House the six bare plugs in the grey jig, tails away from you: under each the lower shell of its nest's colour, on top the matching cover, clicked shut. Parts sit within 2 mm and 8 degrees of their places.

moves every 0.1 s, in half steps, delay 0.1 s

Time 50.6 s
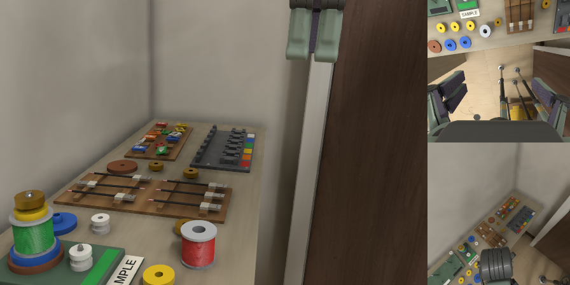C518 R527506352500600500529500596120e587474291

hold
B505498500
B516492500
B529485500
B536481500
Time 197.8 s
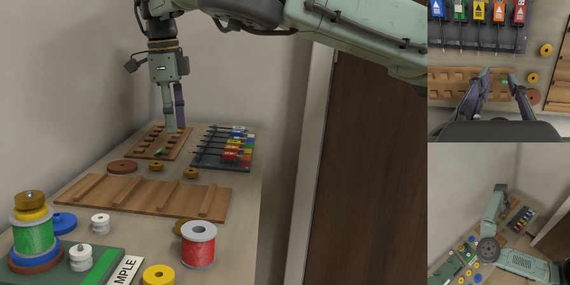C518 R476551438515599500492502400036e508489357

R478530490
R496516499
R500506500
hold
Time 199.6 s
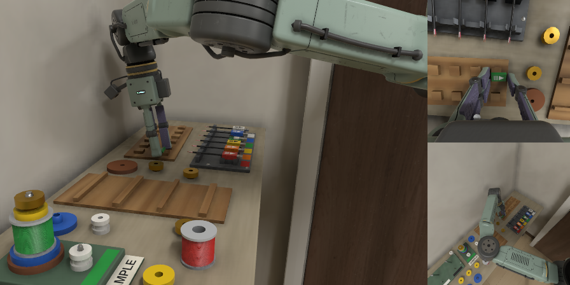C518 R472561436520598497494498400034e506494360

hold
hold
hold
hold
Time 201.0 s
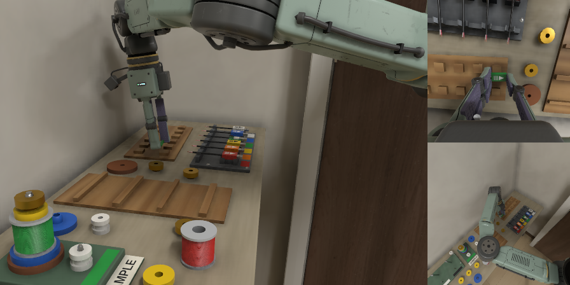C518 R473556436506600498494499400029e510487354

R525502503507506553500
R513510502504504529500
hold
hold
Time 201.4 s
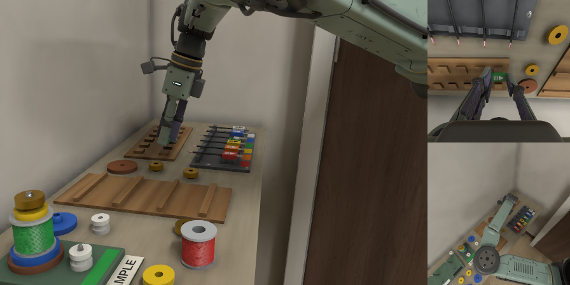C518 R477556437473596503490500400029e513482348

hold
R499504502496500499500
R499510502491500499500
R499514502
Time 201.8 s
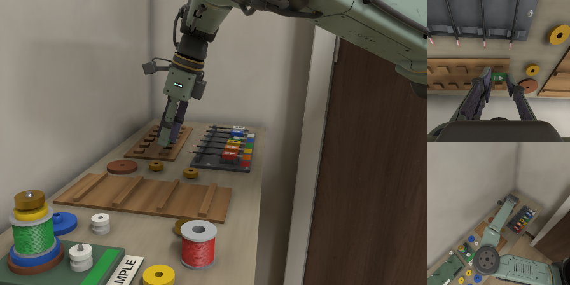C518 R477557437473596501490498401029e513482350

R498514499
R500512500
R500512500
hold
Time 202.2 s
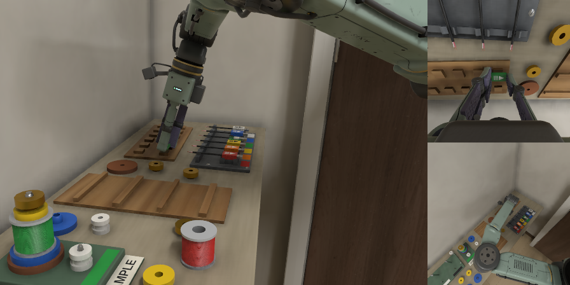C518 R477559437473596499490496401029e512483351

R500506500
hold
hold
hold
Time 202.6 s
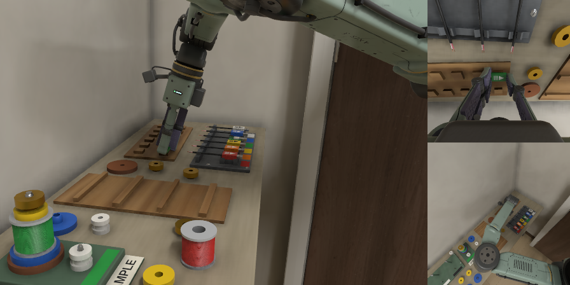C518 R477561437473596499490496401029e512483351

R500500500500500500510
R500500500500500500506
hold
hold
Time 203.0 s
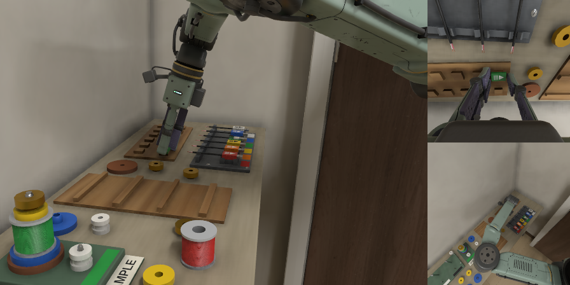C518 R477561437473596499490496401035e512483351

R500498500
R502492501
R504482501498504499491
R503468499499522494500
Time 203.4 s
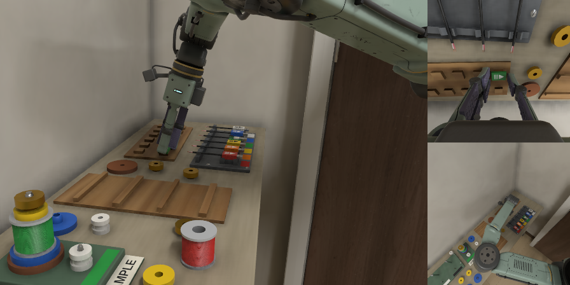C518 R477559437473596499489496401032e512482351

R500458500498544492500
R496458499498570489500
R497468501496590485500
R497480501491600484500
